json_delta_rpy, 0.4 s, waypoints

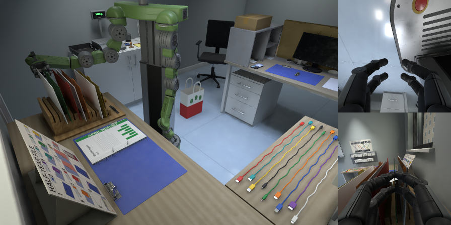R 621 -276 1117, 35 94 0, 93 -35 -7, 0, tips 18 -5 145, 18 5 145, -18 6 145, -18 -5 145. L 42 225 405, -33 11 -94, -26 -97 -2, 29, tips 18 23 146, 18 -22 147, -18 -22 147, -18 22 147. Base. Camera 1228 860 1576, -73 -41 -55, -49 87 1

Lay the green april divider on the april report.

{"right": {"position": {"x": 18.1, "y": 18.5, "z": 146.3}, "rotation": {"roll": 7.2, "pitch": -2.6, "yaw": -0.5}, "thumb": {"thumb_x": 0.0, "thumb_y": 25.0, "thumb_z": -16.2}, "index": {"index_x": 0.0, "index_y": -35.6, "index_z": -26.6}, "middle": {"middle_x": 0.0, "middle_y": -35.0, "middle_z": -24.9}, "ring": {"ring_x": 0.0, "ring_y": 34.2, "ring_z": -25.3}}, "left": {"position": {"x": -0.1, "y": 0.0, "z": 0.0}, "thumb": {"thumb_x": 0.0, "thumb_y": -0.3, "thumb_z": 0.5}, "index": {"index_x": 0.0, "index_y": -0.9, "index_z": 0.5}, "middle": {"middle_x": 0.0, "middle_y": -0.9, "middle_z": 0.5}, "ring": {"ring_x": 0.0, "ring_y": 0.9, "ring_z": 0.5}}}
